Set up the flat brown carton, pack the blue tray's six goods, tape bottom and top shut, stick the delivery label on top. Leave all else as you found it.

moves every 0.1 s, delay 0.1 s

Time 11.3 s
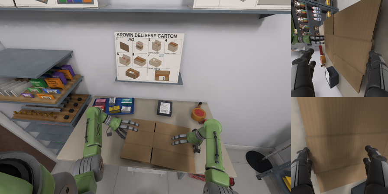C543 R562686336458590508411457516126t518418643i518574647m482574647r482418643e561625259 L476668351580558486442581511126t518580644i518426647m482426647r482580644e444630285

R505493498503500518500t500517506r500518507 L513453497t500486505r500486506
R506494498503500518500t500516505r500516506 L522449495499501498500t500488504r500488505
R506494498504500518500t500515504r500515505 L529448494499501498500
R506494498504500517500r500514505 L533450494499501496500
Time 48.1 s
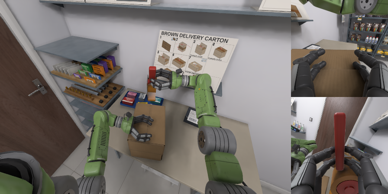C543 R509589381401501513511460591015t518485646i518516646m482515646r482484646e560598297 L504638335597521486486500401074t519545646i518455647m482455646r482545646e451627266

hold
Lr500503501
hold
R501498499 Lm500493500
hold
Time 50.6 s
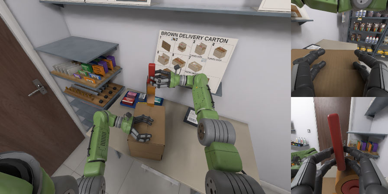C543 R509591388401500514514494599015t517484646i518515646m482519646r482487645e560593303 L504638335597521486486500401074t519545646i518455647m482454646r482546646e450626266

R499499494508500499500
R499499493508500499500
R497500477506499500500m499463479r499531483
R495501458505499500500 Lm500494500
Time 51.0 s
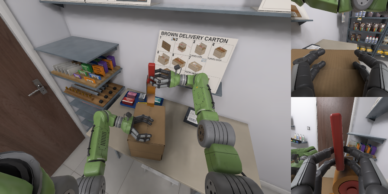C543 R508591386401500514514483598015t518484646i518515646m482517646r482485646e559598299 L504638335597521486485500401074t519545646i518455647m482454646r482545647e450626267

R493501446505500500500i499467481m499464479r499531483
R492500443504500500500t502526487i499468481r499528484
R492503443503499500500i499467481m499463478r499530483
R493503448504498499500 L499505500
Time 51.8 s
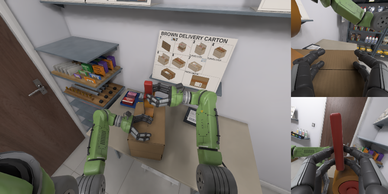C543 R504591353401500514514472595015t518483646i518515646m482517645r482485646e555617272 L503635336597522486486500401074t519545646i518455647m482449647r482547647e450625270

L463498527m500505500
L461504527r500498500
L473512517
L489517506
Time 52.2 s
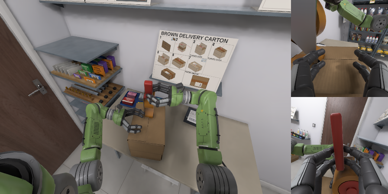C543 R504591352401500514513472595015t518483646i518515646m482517645r482485646e555616272 L488635347597522486486500401074t519545646i518455647m482453647r482546646e445621281

Ri499467481m499465480r499532482 L499514499m500501500
L501507498
hold
R500502501
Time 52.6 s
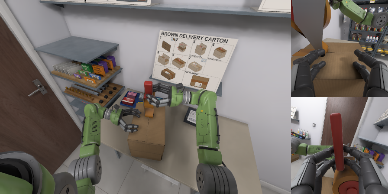C543 R504591353401500513513472595015t518483646i518515646m482517645r482485646e555617273 L487638349597521487486500401074t519545646i518455647m482453647r482545647e444622282

R499502499500500500500
R497504483503500500500
R495505464507500499500 Lm500501500
R494505452508500499500i499467481m499464480r499531483
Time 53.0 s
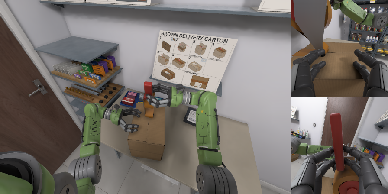C543 R503592348401500514513468594015t518483646i518515646m482517645r482486645e554620266 L487638349597521487486500401074t519545646i518455647m482455646r482547647e444622282

R494506449508499499500 Lr500498500
R494507449508499499500
R494507451508499499500
R493508451509499499500
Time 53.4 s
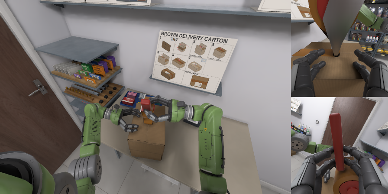C543 R501594328401500515513456589015t518483646i518515646m482517645r482486645e551626247 L487638349597521487486500401074t519545646i518455647m482454646r482546646e444622283

R493509451509499499500
R493509451508498499500
R493509451508498499500
R493510451509498499500 Lm500502500
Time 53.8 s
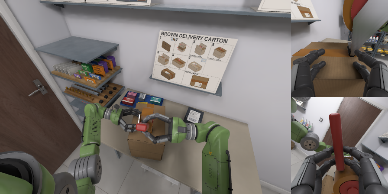C543 R498597308401500514512443582015t518483646i518515646m482517645r482486645e548629227 L487638349597521487486500401074t519545646i518455647m482454646r482546646e444622283

R494511451509499499500
R494512457510499499500 Lr500498500
R495511464512499499500 Lm500502501
R496507472514498499500
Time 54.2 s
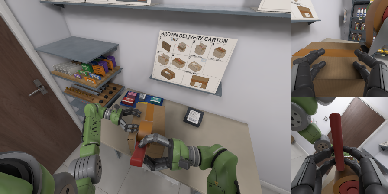C543 R495601289401500515511431572015t518483646i518515646m482517645r482485646e545628207 L487638349597521487486500401074t519545646i518455647m482454646r482545646e444622283

R497502478515498498500t501526487i499467481m499466481r499533482 Lm500503501r500499501
R497508482514499498500i499467481m499469482r499535481
R498518485511499499500 Lm500503500
R498526485508499499500 Lm500503500
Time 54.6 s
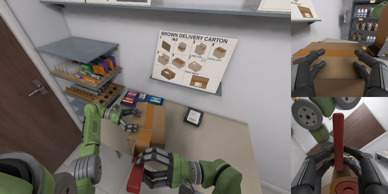C543 R494605279401500514508419558015t519484646i518515646m482514645r482483646e543626197 L487638349597521487487500401074t519545646i518455647m482454647r482546647e444622283

R498526486508500499500
R499523492507500499500
R500519500506499499500
R501510508506499499500 Lr500499500
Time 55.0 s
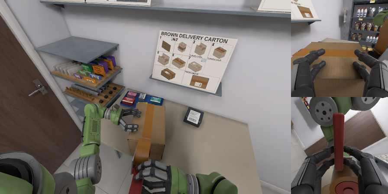C543 R493615275401500514507414550015t519484646i518515646m482514645r482483646e542626192 L487638349597521487486500401074t519545646i518455647m482454647r482545647e444622283

R502500512506500499500 Lm500504499
R502494512505500499500
R502494509504500499500
R501496505
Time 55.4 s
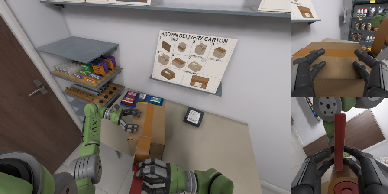C543 R494616279401500513506411545015t519485646i518516646m482513645r482481646e543629197 L487638349597521487486500401074t519545646i518455647m482454646r482546647e444622283

Rt499525487i499465480m499471483 Lr500499500
hold
hold
R500506502 Lm500505500
R500512502e500509500 Le501501498
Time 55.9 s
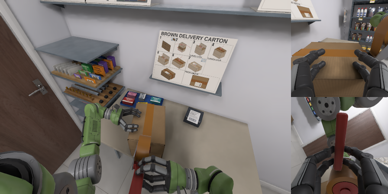C543 R494615280401500513506411545015t519485646i518516646m482512645r482481646e543629197 L487638349597521487486500401074t519545646i518455647m482454646r482545647e444622283

R501516502
R501513503502500500500
R502499511496500501500
R503486519490500501500m500472484r500538480
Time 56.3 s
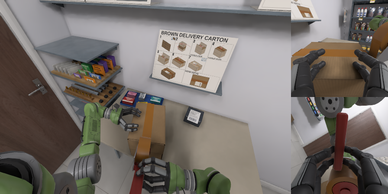C543 R494620280401500513506412546015t519485646i518516646m482512645r482481646e543631198 L487637349597521487486500401074t519545646i518455647m482454646r482545646e444621283

R503479525487500501500 Lm500506500
R503480526486501501500
R503484522489501502500
R503489517492501501500
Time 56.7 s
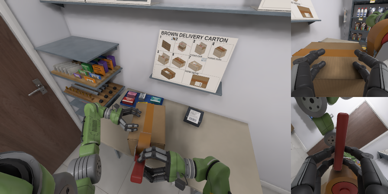C543 R495613289401500513508424565015t519485646i518516646m482512645r482481646e545632209 L487637349597521487486500401074t519545646i518455647m482454646r482546646e444621283

R502494510
R501498505501500500500 Lm500505501
hold
hold
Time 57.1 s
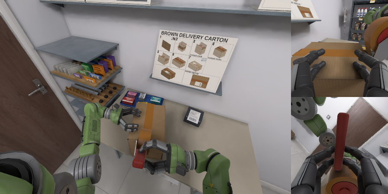C543 R496610293401500513509430570015t519485646i518517646m482512645r482481647e546633212 L487637349597521487487500401074t519545646i518455647m482454647r482545647e444621283

R499504493500501500500 Lm500506500
R498502485496501500500
R499482487494500501500t499525487i500465481r500539478
R500458495494500501500r501538479
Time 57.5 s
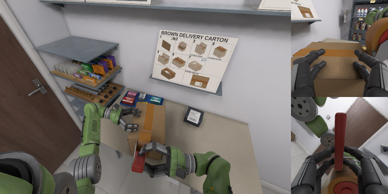C543 R495611289401500514510434574015t519485646i518516646m482513645r482482646e545631207 L487637349597521487487500401074t519545646i518455647m482455647r482547647e444621282

R501446506496501500500
R504448517499502498500
R510463534507506493500 Lm500505500
R516480548515510489500 Lr500498500
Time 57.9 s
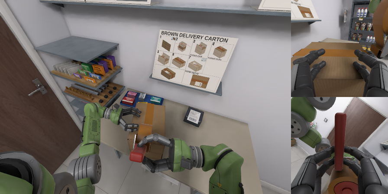C543 R496590293401503515510437577015t519485646i518516646m482514645r482482646e547629222 L487637349597521487487500401074t519545646i518455647m482455647r482546647e444621283

R522498556519511486500 Lm500504500
R527510557519511484500
R532521554518511484500
R535529551516510483500 Lr500497500
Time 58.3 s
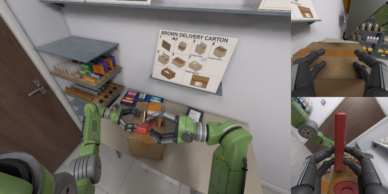C543 R506591316407517532505419559015t519485646i518516646m482514645r482482646e551629239 L487637349597521487487500401074t519545646i518455647m482455647r482547646e444621282

R538535546514508483500
R541538541512507482500 Lm500503500
R544540536510506482500 Lr500496500
R547540533509505481500
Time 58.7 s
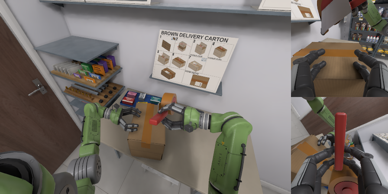C543 R522605334416531545490411544015t519485646i518516646m482514645r482482646e555630248 L487637349597521487487500401074t519545646i518455647m482455647r482547646e444621282

R550539529508505480500
R552538525508505480500
R554537521507504479500t499525487i501465481m501470484r501538478 Lm500502500
R556536518505504478500 Lr500495501
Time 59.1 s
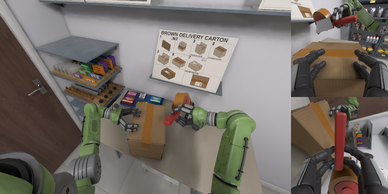C543 R543622346429547553469412536015t519485646i518516646m482514645r482482646e560631253 L487637349597521487487500401074t519545646i518455647m482455647r482547646e444621282

R558535514503503478500
R559534511501503478500
R561533508499502478500i501465481m501469483r501537478 Lm500502500
R561532506498501478500 Lr500495500
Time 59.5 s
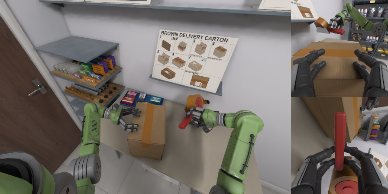C543 R568636353447564557446424536015t518485646i518516646m482515646r482483646e566630259 L487637349597521487486500401074t519545646i518455647m482455647r482546647e444621282

R562531503496500478500
R562530500494499479500
R563527495492498479500
R563525491491497480500i501465481m501469482r501537478 Lm500502500r500495500
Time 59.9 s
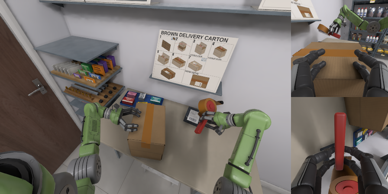C543 R594649354467580550427444540015t518485646i518516646m482515646r482483646e574628265 L487637349597521487486500401074t519545646i518455647m482455647r482546647e444621282

R563523486489495480500i501465482m501468482r501536479
R563521482488493481500i501465482m501468482r501536479 Lm500501500
R562518477487492483500i501465481m501468482r501536479 Lr500494500
R561518474485491485500i501465481m501467481r501536479
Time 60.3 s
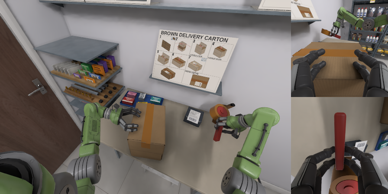C543 R621659347485593534413471540015t518485646i518517646m482516646r482484646e584623271 L487637349597521487486500401074t519545646i518455647m482455647r482546647e444621282

R559521471484489487500i501464481m501467481r501536479
R555524471483489489500i501464481m501467481r501535479
R546528473485490492500i501464480m501467480r501535479
R534531479489492495500i501464480m501466480r501535479
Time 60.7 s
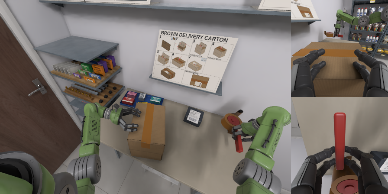C543 R645668336496600509405494531015t518485646i518517646m482516647r482484646e594616276 L487637349597521487486500401074t519545646i518455647m482455646r482546647e444621282

R519533486493495497500i501464480m501466480r501535479
R507532493i501464480m501466480r501535479
R501529497500499498500i501464480m501466480r501535479
R499524498i501464480m501466480r501535479e498511499 Le501501499
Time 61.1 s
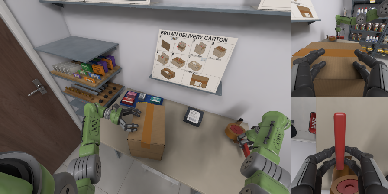C543 R652681330499600499403499526015t518485646i518517646m482516647r482484646e597615278 L487637349597521487486500401074t519545646i518455647m482455646r482546647e444621282

R498514499t500524488i501464481m501466480r501535479
Ri501464480m501466480r501535479 Lr500494500
hold
hold
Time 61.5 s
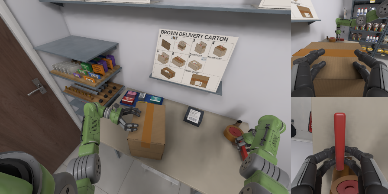C543 R653685331500600500403500526015t518485646i518517646m482516646r482484646e597616277 L487636349597521487486500401074t519545646i518455647m482454646r482546647e444619282

Ri501464480m501466480r501535479 L499500500500500500500
Ri501464480m501466480r501535480
Ri501464480m501466480r501535480
Ri501464480m501466480r501535479
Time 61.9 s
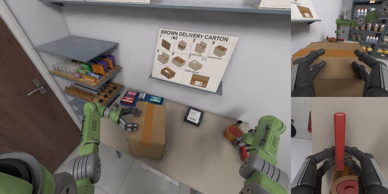C543 R653686330500600500403500526015t518485646i518517646m482516646r482484646e597616276 L487636348597521487486500401074t519545646i518455647m482456647r482542647e444619282

Ri501464480m501466480r501535479 Lr500498500
Ri501464480m501466480r501535480 L499499499r500499499
Ri501464480m501466480r501535480 Lm500500501r500500499
Ri501464480m501466480r501535480 Lr500501500
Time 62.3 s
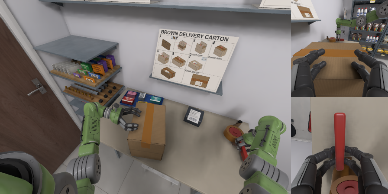C543 R653686330500600500403500526015t518485646i518517646m482516646r482484646e597616276 L487635348597521487486500401074t519545646i518455647m482456647r482542646e444619281

Ri501464480m501466480r501535480 Lm500499500r500502500
Ri501464480m501466480r501535480 Lr500503501
R499499498t500514494i501479491m501480491r501521491 L499500498t500504500i500496500m500494499r500507500
Rt500501500i500498500m500498500r500502500 Lt500510500i500490500m500487499r500514500
R499498499t500499500i500501500m500501500r500499500 Lt500515500i500485500m500480499r500521499
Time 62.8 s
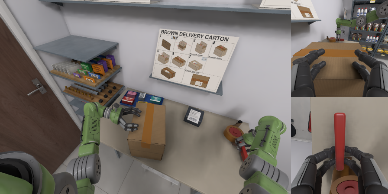C543 R653686330500600500403500526017t518484646i518517647m482517647r482484646e597617276 L487635348597521487486500401082t519549646i518451647m482451647r482548647e444619281

R499495499t500499500i500501500m500501500r500499500 Lt500513500i500486500m500478498r500523498
R498484499499499500500t500499499i500501499m500501499r500499499 L493495499501500500500t500508500m500482498r500519498
R497464500500498501500t500498499i500502499m500502499r500498499 L483484500503499499500m500489498
R494453502502495503500t500492500i500507500m500508500r500492500 L475474501509497494500t500502500m500500501r500499500
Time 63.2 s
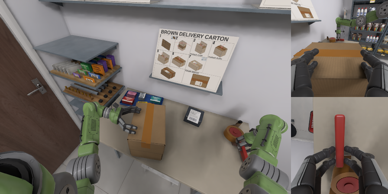C543 R652679330499600500403499524021t518482646i518520646m482519646r482481646e596616276 L484633348597521488487502401109t519562647i518438647m482428645r482572645e443618281

R487457503504490507500t500486500i500512500m500513500r500486500 L474472501520495487500t500501500m500507502r500492502
R479470506506486511500t500483500i500516500m500517500r500483500 L476475502529494483500m500509502r500491502
R473482510508484513500t500482500i500518500m500518500r500482500 L480480505533493483500r500494501
R467492513509484515500t500482500i500519500m500518500r500482500 L483486508535492486500
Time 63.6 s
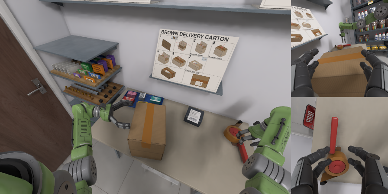C543 R645665333487599508401486507056t518464646i518535647m482536647r482464646e598612276 L475622351600503500499538408110t519563647i518438647m482436647r482564647e440620279

R461499515510484516500t500482500i500519500m500518500r500482500 L485491510536491490500
R456500515512484516500t500483500i500518500m500519500r500481500 L485493511536490492500
R453501514514484516500t500485500i500516500m500517500r500484500 L487496510536489494500
R452500513515484515500 L488499509536489496500
